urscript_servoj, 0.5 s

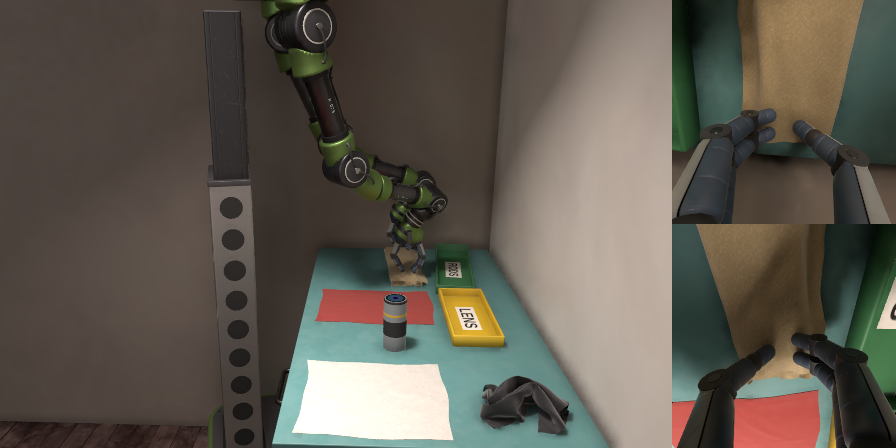R joints -21 13 61 22 -106 36, 426 -47 839, 2 -1 -100, 97 -25 2, 18, tips 0 -18 145, 12 16 146, -12 17 146. L joints -9 18 54 -4 -111 -6, 477 168 841, 2 0 -100, -97 25 -2, 18, tips 0 18 146, 12 -17 147, -12 -16 147. Torso joints 811. Base. Camera -136 -1674 1491, 19 94 -28, 98 -20 -1
servoj([-0.3697, 0.2201, 1.0704, 0.3850, -1.8456, 0.6197]) # right
rq_move(219) # right
set_thumb([0.000, -0.018, 0.145]) # right
set_index([0.012, 0.016, 0.146]) # right
set_middle([-0.012, 0.017, 0.146]) # right
servoj([-0.1525, 0.3085, 0.9489, -0.0705, -1.9300, -0.1038]) # left
rq_move(219) # left
set_thumb([0.000, 0.018, 0.146]) # left
set_index([0.012, -0.017, 0.147]) # left
set_middle([-0.012, -0.016, 0.147]) # left
set_torso([0.811])
set_base([0.000, 0.000, 0.0000])

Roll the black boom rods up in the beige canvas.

servoj([-0.3697, 0.2274, 1.0459, 0.3832, -1.8299, 0.6129]) # right
rq_move(218) # right
set_index([0.012, 0.017, 0.146]) # right
set_middle([-0.012, 0.017, 0.147]) # right
servoj([-0.1525, 0.3176, 0.9209, -0.0699, -1.9109, -0.1023]) # left
set_thumb([0.000, 0.018, 0.145]) # left
set_middle([-0.012, -0.017, 0.147]) # left
set_base([0.000, 0.000, 0.0004])
